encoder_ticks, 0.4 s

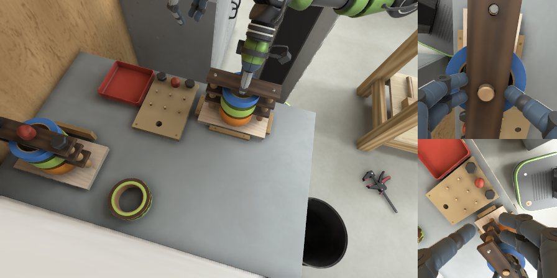R joints -9 -23 137 -11 -69 -161, 388 -192 1100, 11 4 -99, -98 16 -10, 27, tips 0 -23 145, 12 22 146, -12 22 147. L joints -41 -6 107 -33 -82 -120, 400 14 1002, -3 -1 -100, 94 33 -3, 42, tips 0 29 144, 12 -30 146, -12 -30 146. Torso joints 832. Base. Camera 820 149 1521, -38 -20 -91, -58 82 6
1948,1784,3601,1918,1265,215,27,0,-23,145,12,22,146,-12,22,147,1577,1983,3266,1670,1119,682,42,0,29,144,12,-30,146,-12,-30,146,832,0,0,2048

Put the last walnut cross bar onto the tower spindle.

1948,1784,3601,1918,1266,215,28,0,-23,145,12,22,146,-12,22,146,1576,1983,3258,1669,1126,687,27,0,3,136,12,-8,139,-12,-8,139,832,0,0,2048
